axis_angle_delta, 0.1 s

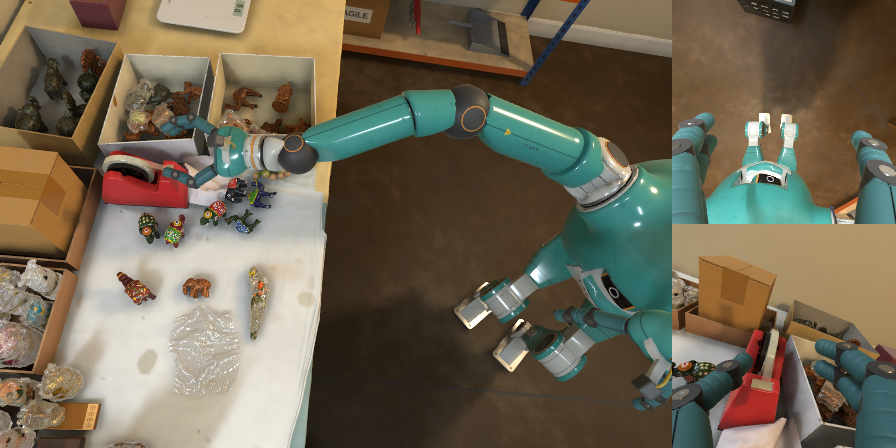R 709 -767 148, 66 -71 -24, -60 -69 40, 59, tips 0 -39 145, 12 37 147, -12 37 147. L 437 -56 252, 0 0 -100, 0 -100 0, 126, tips 0 75 145, 12 -74 147, -12 -74 147. Camera 830 -296 825, -35 -24 -91, -75 65 12

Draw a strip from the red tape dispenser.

right position: 0.0 0.0 0.2; gripper: 6.0; thumb: 0.0 0.0 0.0; index: 0.0 0.0 0.0; middle: 0.0 0.0 0.0
left position: 0.0 0.0 -1.3; rotation: -0.16 -0.78 -0.61 0.1
